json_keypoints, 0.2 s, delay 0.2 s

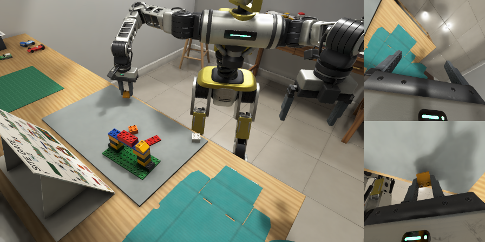R 143 -459 50, 0 0 -100, -2 -100 0, 30. L 499 157 286, 0 0 -100, 0 100 0, 110. Base. Camera 991 -116 661, -75 -7 -66, -13 99 3
{"right": {"points": [143.8, -458.3, 170.3, 143.8, -433.4, 50.2, 142.9, -483.8, 50.4]}, "left": {"points": [499.1, 157.0, 406.1, 499.1, 222.0, 286.1, 499.2, 92.0, 286.1]}, "base": [0.0, 0.0, 0.000]}

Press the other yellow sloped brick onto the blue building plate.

{"right": {"points": [227.9, -441.4, 207.5, 232.7, -433.0, 87.5, 222.1, -449.9, 87.5]}, "left": {"points": [499.3, 157.0, 406.0, 499.3, 222.0, 286.0, 499.4, 92.0, 286.0]}}
